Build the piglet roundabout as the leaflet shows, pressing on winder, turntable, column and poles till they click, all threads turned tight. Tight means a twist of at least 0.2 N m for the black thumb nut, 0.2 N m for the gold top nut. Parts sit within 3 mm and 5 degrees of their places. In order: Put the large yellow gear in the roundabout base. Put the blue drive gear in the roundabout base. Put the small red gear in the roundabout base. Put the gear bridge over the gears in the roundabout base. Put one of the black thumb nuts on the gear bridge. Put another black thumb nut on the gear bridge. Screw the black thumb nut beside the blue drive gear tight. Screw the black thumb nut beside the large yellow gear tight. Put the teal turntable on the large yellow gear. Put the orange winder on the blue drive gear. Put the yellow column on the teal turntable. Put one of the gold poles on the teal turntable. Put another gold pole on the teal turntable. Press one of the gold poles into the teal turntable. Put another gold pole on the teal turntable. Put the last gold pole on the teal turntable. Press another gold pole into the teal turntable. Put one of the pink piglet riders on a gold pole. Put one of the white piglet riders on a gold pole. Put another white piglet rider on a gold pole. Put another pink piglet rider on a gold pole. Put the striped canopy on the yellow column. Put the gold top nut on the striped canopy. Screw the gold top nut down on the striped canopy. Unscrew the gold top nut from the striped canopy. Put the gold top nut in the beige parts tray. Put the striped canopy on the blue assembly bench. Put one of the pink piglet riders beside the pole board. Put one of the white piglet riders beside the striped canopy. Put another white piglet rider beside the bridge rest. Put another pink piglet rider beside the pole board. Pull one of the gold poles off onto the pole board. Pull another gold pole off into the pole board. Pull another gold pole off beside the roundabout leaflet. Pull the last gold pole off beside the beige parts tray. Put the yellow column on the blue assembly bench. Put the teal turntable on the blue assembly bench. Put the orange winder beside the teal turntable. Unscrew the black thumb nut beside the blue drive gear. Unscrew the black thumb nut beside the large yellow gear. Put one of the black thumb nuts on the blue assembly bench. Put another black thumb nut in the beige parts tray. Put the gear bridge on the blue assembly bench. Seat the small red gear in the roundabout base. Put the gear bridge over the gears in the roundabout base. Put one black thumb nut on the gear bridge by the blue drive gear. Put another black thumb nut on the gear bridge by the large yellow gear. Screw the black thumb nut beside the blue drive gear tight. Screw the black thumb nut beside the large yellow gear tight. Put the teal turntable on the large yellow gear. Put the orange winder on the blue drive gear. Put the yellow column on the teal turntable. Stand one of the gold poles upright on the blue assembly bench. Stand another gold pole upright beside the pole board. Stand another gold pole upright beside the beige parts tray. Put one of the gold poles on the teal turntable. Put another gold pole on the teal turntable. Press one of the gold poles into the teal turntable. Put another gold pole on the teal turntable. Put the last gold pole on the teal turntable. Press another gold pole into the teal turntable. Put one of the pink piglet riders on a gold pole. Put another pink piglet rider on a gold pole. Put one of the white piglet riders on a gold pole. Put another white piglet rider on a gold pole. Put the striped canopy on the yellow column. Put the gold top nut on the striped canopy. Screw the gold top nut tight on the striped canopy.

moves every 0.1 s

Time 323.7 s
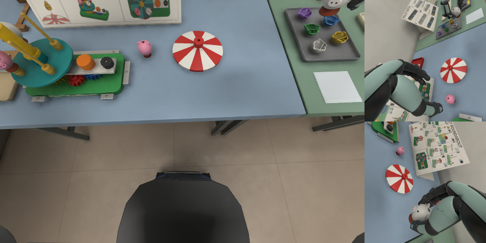C573 R550527301513598512431500572028t512517605i520556605m505558606e621515251 L470512303500600500428500431047t513491605i520432606m506431605e392505268 E501546

R500494498 L500494498
R500487496501500500500e499490498 L500487496501500500500e501489497
R499480496e499480494 L500480495e500480492
R499474495501500500500e498475494 L500474494501500500500e501475491
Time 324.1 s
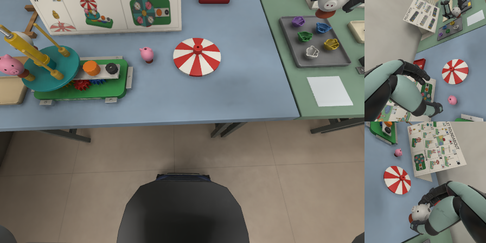C571 R550527303513598513431500572028t512517605i520556605m505558606e621515252 L471512305500600501428501431047t513491605i520432606m506431605e393505268 E501546

R500472497e497476496 L499473496501500500500e503475493
R500472500e497474495 L499473500e503474492
R499480500e497479496 L500480501e502480494
R500485500e498485497 L500485500e502485497
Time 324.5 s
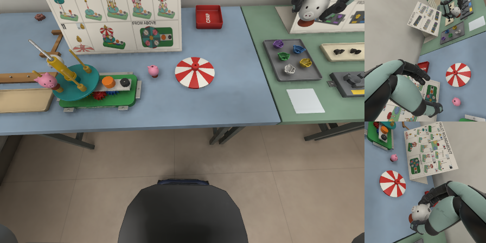C567 R550530310513598513431500572028t512517605i520556605m505558606e620517257 L471515312500600502428501431047t513491605i520432606m506431605e394507272 E501546

R500483499501500500500e498483497 L500483499e502483496
R500479498e498479495 L500479498e502479494
R500480498e497479496 L499480498e502479494
R499481499e497480497 L499481499e502481495
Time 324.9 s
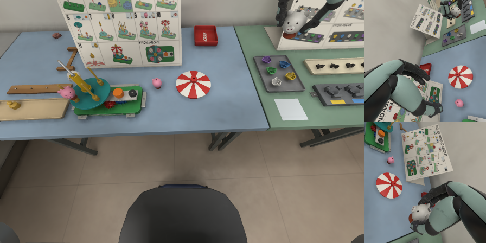C564 R550534317513598513431499572028t512517605i520556605m505558606e619521261 L471519319500600502427501431047t513491605i520432606m506431605e394510276 E501546

R499482501e497480497 L500482501e502481496
R500480501e497479497 L500481501e503479495
R500479500e497479497 L500480500e503479495
R500480499499500500500e496479497 L499480500500500500500e503480496
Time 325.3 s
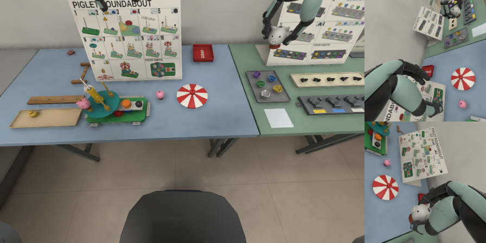C560 R551539325513598513431499572028t512517605i520556605m505558606e618524266 L471524327500600501428501431047t513491605i520432606m506431605e395514280 E501546

R500481500e496478497 L499481500e504479496
R499485501e497481497 L500485501499500500500e503482497
R499491501e498487498 L500491501e502488498
R500497501500500500500 L500497501
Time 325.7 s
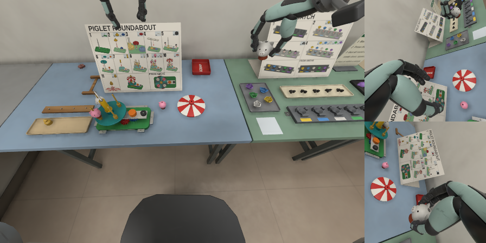C557 R551545332513598512431500572028t512517605i520556605m505558606e618527270 L471530334500600500427500431047t513491605i520432606m506431605e396517285 E501546

hold
hold
hold
hold
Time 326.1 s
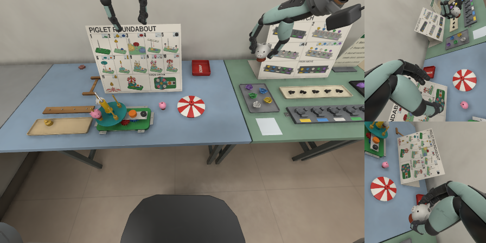C557 R551545332513598512431500572028t512517605i520556605m505558606e618527270 L471530334500600500427500431047t513491605i520432606m506431605e396517285 E501546

R486513493500494502500
R472529490499487504500
R467536490499484504500
R466538490499484505500
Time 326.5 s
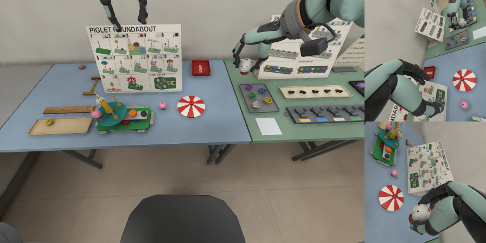C557 R541556329507599512420498561028t512517605i520556605m505558606e617534274 L471530334500600500427500431047t513491605i520432606m506431605e396517285 E501546

R465538490499484505500
R465538489499483505500
R465538488499483505500
R465538489499484506500
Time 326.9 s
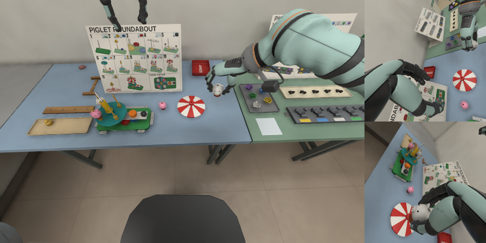C557 R525574325497599511408493539028t512517605i520556605m505558606e612548280 L471530334500600500427500431047t513491605i520432606m506431605e396517285 E501546

R465538490499484506500
R466538490499484505500 L500499499
R466537489499484505500
R466538489499484505500
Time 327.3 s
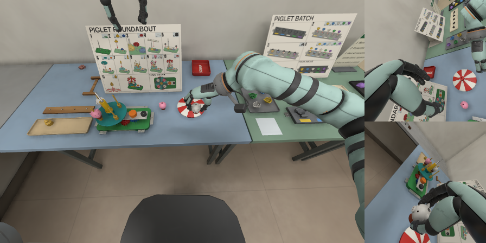C557 R509592321487599507402486515028t512517605i520556605m505558606e603564285 L471530334500600500427500431047t513491605i520432606m506431605e396517285 E501546

R465538490499484505500
R467537490499485505500
R474533492500488504500
R482527494500492503500
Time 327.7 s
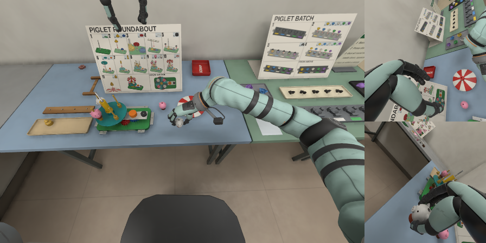C557 R495609317479598501402479493028t512517605i520556605m505558606e591578287 L471530334500600500427500431047t513491605i520432606m506431605e396517285 E501546

R491515496500496502500
hold
hold
hold
hold
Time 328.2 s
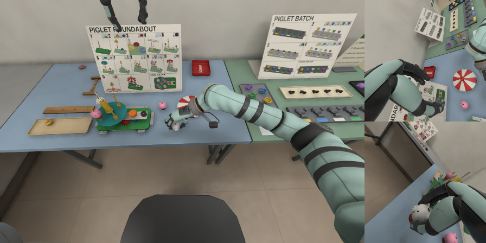C557 R492613316477597500403477490028t512517605i520556605m505558606e589582287 L471530334500600500427500431047t513491605i520432606m506431605e396517285 E501546

hold
R501498499
R502498499
hold
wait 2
